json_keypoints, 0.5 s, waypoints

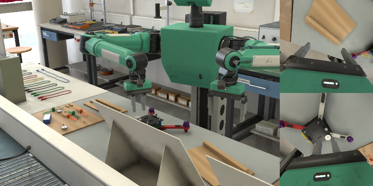R 554 -17 112, 0 0 -100, 80 -60 0, 32. L 564 384 171, 0 0 -100, -3 -100 0, 110. Base. Camera 1688 824 680, -76 -56 -33, -58 81 -4
{"right": {"points": [553.7, -16.8, 232.1, 532.8, -1.1, 112.1, 574.2, -32.5, 112.0]}, "left": {"points": [564.0, 383.2, 290.7, 561.8, 318.6, 170.5, 566.3, 448.5, 170.9]}, "base": [0.0, 0.0, 0.000]}

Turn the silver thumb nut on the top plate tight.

{"right": {"points": [556.9, -23.2, 199.0, 535.4, -8.4, 79.0, 578.5, -37.3, 78.9]}, "left": {"points": [564.3, 383.0, 290.7, 562.1, 318.6, 170.4, 566.6, 448.5, 170.9]}}
